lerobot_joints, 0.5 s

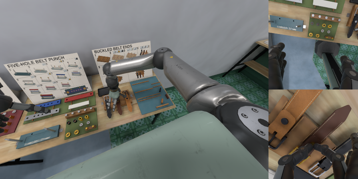R joints 81 14 -102 85 -74 -5 26, 509 -31 57, -3 3 -100, -70 71 5, 0, tips 0 -10 144, 23 89 139, 0 7 145, -23 91 139. L joints 153 61 -136 128 -84 29 -123, 400 339 346, 0 0 -100, 0 -100 0, 126, tips 0 76 145, 23 -74 147, 0 -74 147, -23 -74 147. Torso joints 787. Base. Head -22 54. Camera 123 -26 704, 54 -22 -81, -37 -93 0
{"right_j1.pos": 81.4, "right_j2.pos": 14.3, "right_j3.pos": -102.2, "right_j4.pos": 84.7, "right_j5.pos": -73.8, "right_j6.pos": -4.8, "right_j7.pos": 25.7, "right_grip.pos": 0, "right_thumb_x.pos": 0.0, "right_thumb_y.pos": -9.8, "right_thumb_z.pos": 143.5, "right_index_x.pos": 23.0, "right_index_y.pos": 88.6, "right_index_z.pos": 139.4, "right_middle_x.pos": 0.0, "right_middle_y.pos": 7.3, "right_middle_z.pos": 145.0, "right_ring_x.pos": -23.0, "right_ring_y.pos": 91.0, "right_ring_z.pos": 138.6, "left_j1.pos": 152.8, "left_j2.pos": 60.6, "left_j3.pos": -135.6, "left_j4.pos": 127.5, "left_j5.pos": -83.8, "left_j6.pos": 28.5, "left_j7.pos": -123.2, "left_grip.pos": 100, "left_thumb_x.pos": 0.0, "left_thumb_y.pos": 75.7, "left_thumb_z.pos": 144.9, "left_index_x.pos": 23.0, "left_index_y.pos": -74.0, "left_index_z.pos": 146.6, "left_middle_x.pos": 0.0, "left_middle_y.pos": -74.0, "left_middle_z.pos": 146.6, "left_ring_x.pos": -23.0, "left_ring_y.pos": -74.0, "left_ring_z.pos": 146.6, "t1.pos": 787.3, "forward.pos": 0.0, "left.pos": 0.0, "turn_left.pos": 0.0, "pan.pos": -22.0, "tilt.pos": 54.0}

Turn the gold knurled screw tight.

{"right_j1.pos": 78.1, "right_j2.pos": 15.8, "right_j3.pos": -97.8, "right_j4.pos": 87.1, "right_j5.pos": -76.1, "right_j6.pos": -11.4, "right_j7.pos": 90.6, "right_grip.pos": 0, "right_thumb_x.pos": 0.0, "right_thumb_y.pos": -9.4, "right_thumb_z.pos": 143.5, "right_index_x.pos": 23.0, "right_index_y.pos": 88.4, "right_index_z.pos": 139.9, "right_middle_x.pos": 0.0, "right_middle_y.pos": 5.8, "right_middle_z.pos": 144.5, "right_ring_x.pos": -23.0, "right_ring_y.pos": 94.9, "right_ring_z.pos": 135.5, "left_j1.pos": 152.9, "left_j2.pos": 60.5, "left_j3.pos": -135.6, "left_j4.pos": 127.5, "left_j5.pos": -83.9, "left_j6.pos": 28.6, "left_j7.pos": -123.3, "left_grip.pos": 100, "left_thumb_x.pos": 0.0, "left_thumb_y.pos": 75.7, "left_thumb_z.pos": 144.9, "left_index_x.pos": 23.0, "left_index_y.pos": -74.0, "left_index_z.pos": 146.6, "left_middle_x.pos": 0.0, "left_middle_y.pos": -74.0, "left_middle_z.pos": 146.6, "left_ring_x.pos": -23.0, "left_ring_y.pos": -74.0, "left_ring_z.pos": 146.6, "t1.pos": 787.0, "forward.pos": 0.0, "left.pos": 0.0, "turn_left.pos": 0.0, "pan.pos": -21.8, "tilt.pos": 54.1}
